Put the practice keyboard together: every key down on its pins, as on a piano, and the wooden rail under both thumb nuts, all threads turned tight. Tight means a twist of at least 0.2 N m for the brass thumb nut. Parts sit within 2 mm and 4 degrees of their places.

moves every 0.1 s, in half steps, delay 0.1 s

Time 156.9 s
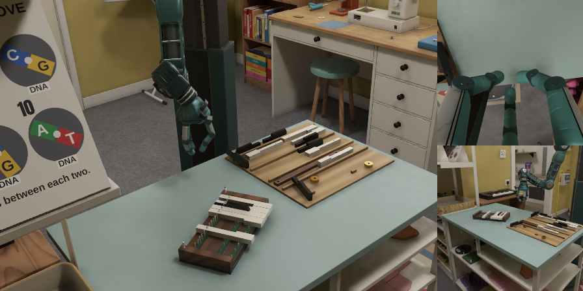C529 R474687585498600495400498499022t500480652i517510652m484509652e458657648

B500500484
B500500483
B500500482
B500500482
B500500482
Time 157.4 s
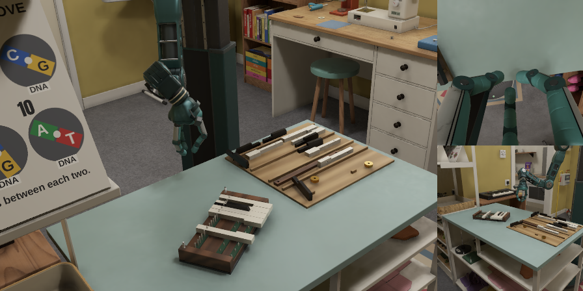C529 R467687584497600495400498505022t500480652i517510652m484509652e455657648

B500500481
B500500481
B500500481
B500500482
B500500482
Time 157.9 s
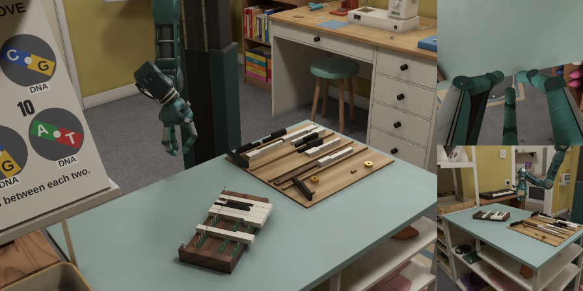C529 R460687585497600495401498512022t500480652i517510652m484509652e452657649

B500500482
B500500482
B500500483
B500500485
B500500486
